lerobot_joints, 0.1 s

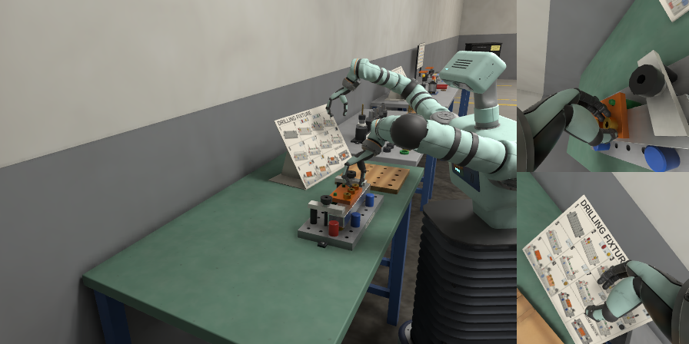R joints 98 109 -58 108 127 -106 80, 460 -428 260, -9 6 -99, 93 -36 -10, 40, tips 13 13 104, 20 66 105, 5 66 105. L joints 120 29 -86 106 120 -129 150, 467 -5 112, 0 30 -95, -99 -16 -5, 22, tips 13 -21 105, 20 -54 105, 5 -57 105. Torso joints 174. Base. Camera 722 1156 589, 5 -94 -34, -100 -4 -4
{"right_j1.pos": 98.1, "right_j2.pos": 109.1, "right_j3.pos": -57.9, "right_j4.pos": 108.1, "right_j5.pos": 126.9, "right_j6.pos": -106.1, "right_j7.pos": 80.4, "right_grip.pos": 50, "right_thumb_x.pos": 12.7, "right_thumb_y.pos": 12.8, "right_thumb_z.pos": 104.3, "right_index_x.pos": 20.0, "right_index_y.pos": 65.6, "right_index_z.pos": 105.1, "right_middle_x.pos": 5.3, "right_middle_y.pos": 65.9, "right_middle_z.pos": 105.3, "left_j1.pos": 120.5, "left_j2.pos": 29.4, "left_j3.pos": -86.3, "left_j4.pos": 106.4, "left_j5.pos": 120.4, "left_j6.pos": -129.4, "left_j7.pos": 150.0, "left_grip.pos": 27, "left_thumb_x.pos": 12.7, "left_thumb_y.pos": -20.8, "left_thumb_z.pos": 104.6, "left_index_x.pos": 20.0, "left_index_y.pos": -53.9, "left_index_z.pos": 105.0, "left_middle_x.pos": 4.8, "left_middle_y.pos": -56.8, "left_middle_z.pos": 105.4, "t1.pos": 174.5, "forward.pos": 0.0, "left.pos": 0.0, "turn_left.pos": 0.0}

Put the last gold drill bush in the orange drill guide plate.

{"right_j1.pos": 98.4, "right_j2.pos": 109.8, "right_j3.pos": -57.6, "right_j4.pos": 99.2, "right_j5.pos": 130.8, "right_j6.pos": -113.3, "right_j7.pos": 78.8, "right_grip.pos": 50, "right_thumb_x.pos": 12.7, "right_thumb_y.pos": 12.9, "right_thumb_z.pos": 104.3, "right_index_x.pos": 20.0, "right_index_y.pos": 65.6, "right_index_z.pos": 105.1, "right_middle_x.pos": 5.2, "right_middle_y.pos": 66.1, "right_middle_z.pos": 105.2, "left_j1.pos": 121.4, "left_j2.pos": 32.2, "left_j3.pos": -84.9, "left_j4.pos": 108.1, "left_j5.pos": 122.6, "left_j6.pos": -131.0, "left_j7.pos": 149.6, "left_grip.pos": 49, "left_thumb_x.pos": 12.7, "left_thumb_y.pos": -9.8, "left_thumb_z.pos": 104.6, "left_index_x.pos": 20.0, "left_index_y.pos": -65.9, "left_index_z.pos": 106.0, "left_middle_x.pos": 4.8, "left_middle_y.pos": -66.8, "left_middle_z.pos": 105.4, "t1.pos": 174.2, "forward.pos": 0.0, "left.pos": 0.0, "turn_left.pos": 0.0}
